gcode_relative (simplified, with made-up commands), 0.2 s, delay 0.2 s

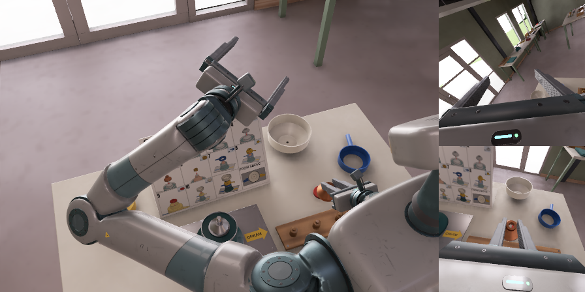R 441 -207 976, 77 -8 -63, -10 -100 0, 29. L 507 52 1520, 61 -77 -21, -76 -49 -41, 128. Camera -117 435 2130, 58 -26 -77, -43 -90 -2

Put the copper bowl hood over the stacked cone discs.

T1 G91 G1 X1.9 Y46.5 Z13.3 A-0.2 B0.3 C5.9 S18.9
T2 G91 G1 X0.0 Y0.4 Z0.0
